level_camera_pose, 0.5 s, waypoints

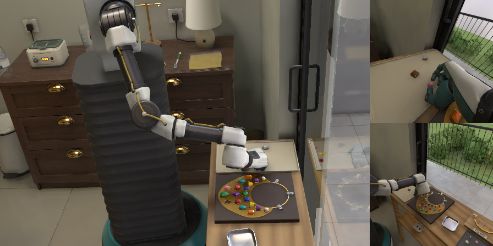R 134 1082 1346, -8 91 42, 88 -14 46, 8, tips 18 31 107, 19 63 109, 7 44 66, -10 41 58, -22 41 53. Base. Camera 1086, -6 54 84, 99 10 0
R534771587492591542588486546008t500500500i500500500m500500500r500500500l500500500 B500500500

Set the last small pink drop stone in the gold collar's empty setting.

R534767587494591542590487542008t500500499i499500499m500499507r500498505l500500504
